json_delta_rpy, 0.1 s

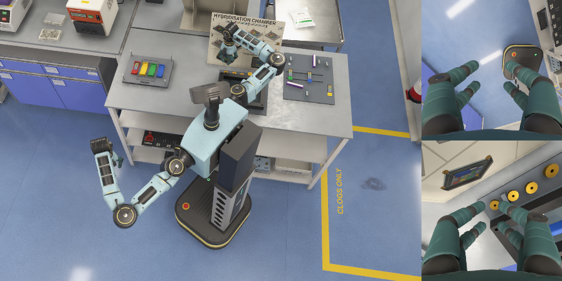R 340 -534 112, 0 0 -100, -100 -2 0, 18, tips 19 -17 131, 19 17 131, -19 17 131, -19 -17 131. L 339 371 160, 0 0 -100, 0 -100 0, 38, tips 19 27 131, 19 -27 131, -19 -27 131, -19 27 131. Base. Camera -401 648 1660, 28 -40 -88, -79 -61 3

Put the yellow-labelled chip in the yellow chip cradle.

{"left": {"grip": 0.33}, "base": {"forward": -3.4, "left": -4.4, "turn_left": -2.2}}
